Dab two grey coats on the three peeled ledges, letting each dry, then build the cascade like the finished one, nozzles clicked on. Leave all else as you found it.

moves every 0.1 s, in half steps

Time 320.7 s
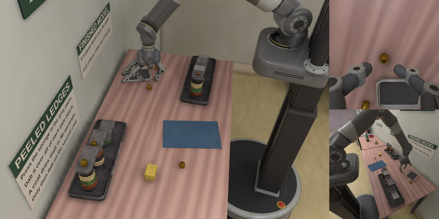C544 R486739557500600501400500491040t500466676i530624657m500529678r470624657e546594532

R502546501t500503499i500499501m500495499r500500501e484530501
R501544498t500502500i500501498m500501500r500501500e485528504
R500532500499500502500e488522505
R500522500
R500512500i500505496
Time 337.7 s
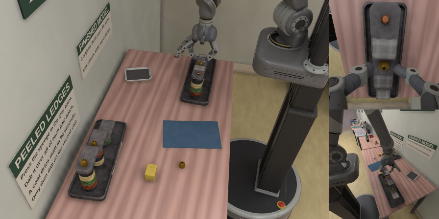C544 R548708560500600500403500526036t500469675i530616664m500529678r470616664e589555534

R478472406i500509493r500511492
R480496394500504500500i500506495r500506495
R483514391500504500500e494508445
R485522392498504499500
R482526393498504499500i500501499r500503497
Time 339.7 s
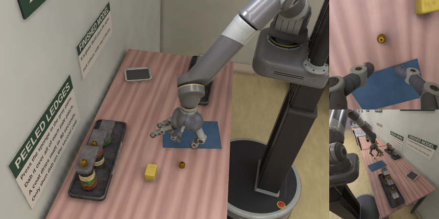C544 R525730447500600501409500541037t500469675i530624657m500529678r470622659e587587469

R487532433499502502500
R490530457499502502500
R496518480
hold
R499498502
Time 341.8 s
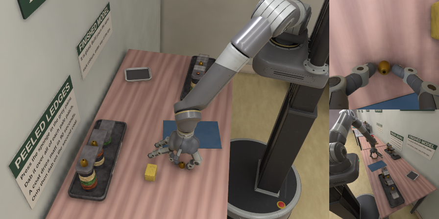C544 R523749436500600500409500542024t500475676i530624657m500522678r470624658e581604461

Rt500504500m500497500
Rt500505498i500498502m500491496r500498502
Rt500513495i500494505m500478490r500493506
Rt500521491i500493506m500467484
Ri500492506r500492506
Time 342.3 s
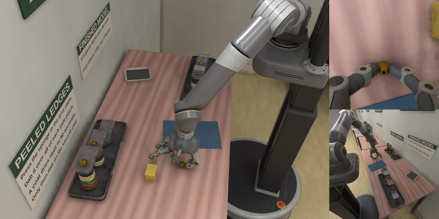C544 R523749436500600500409500542017t500478675i530619662m500518677r470618662e581604461

Rt500521491i500492506r500492506
R500496500i500492506r500492506
R501492503i500492505r500492505
R503474513i500492505r500492505
R506454528i500492505r500492505e513460513
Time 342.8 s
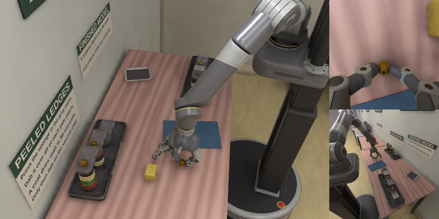C544 R523745438500600500409500542017t500478675i530606670m500519677r470606671e582602462

R512446557i500492505r500492505e512442529
R516450584i500492504r500493504e505432543
R517454600e502432550
R518458603i500496502
R520460602i500497501
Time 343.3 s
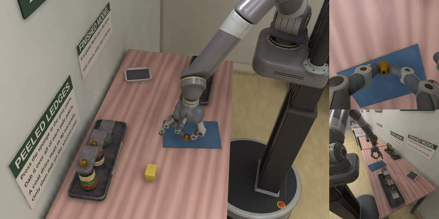C544 R528732462499600499409500542017t500478675i530597675m500519677r470598675e584584474

R520462604
R520462604
R518462603
R518464603
R520464604
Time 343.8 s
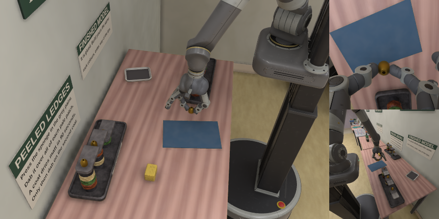C544 R534721490499600499409499542017t500478675i530595676m500519677r470598675e585569492

R520462602
R520462602
R518462603e520468555
R518464603e521470551
R519466601
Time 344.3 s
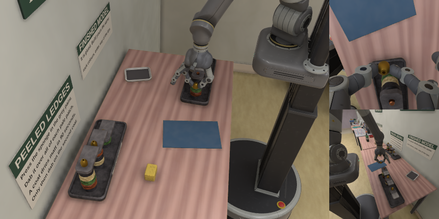C544 R539711518499600499409500542017t500478675i530595676m500519677r470598675e590558509

R519468601
R518472598
R517482587
R511500559
R504516531
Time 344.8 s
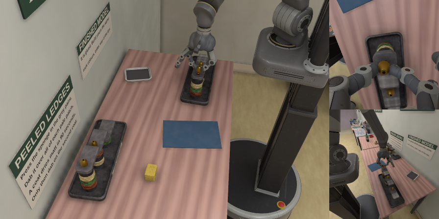C544 R544707540499600499409500542017t500478675i530595676m500519677r470598675e594554522

R501516512
hold
hold
hold
R496502500
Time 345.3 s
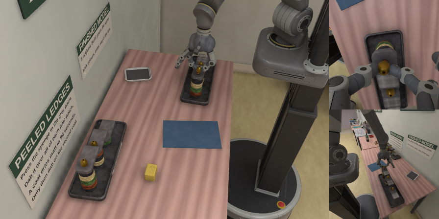C544 R544709541500600500409500542017t500478675i530595676m500519677r470598675e592554522

R493506501
R496508500
R500508500
R502508501
R500508500
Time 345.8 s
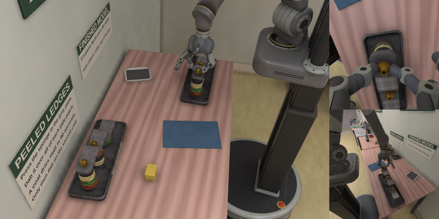C544 R544711541500600500409500542017t500478675i530595676m500519677r470598675e589556522

R500510500
R500510500
R500512500
R497514501
R497514501
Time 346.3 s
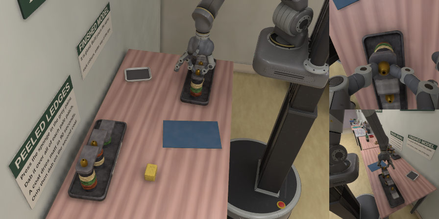C544 R544713541500600500409500542017t500478675i530595676m500519677r470598675e587557522

R497514501
R497514501
R497514501
R497514501
hold
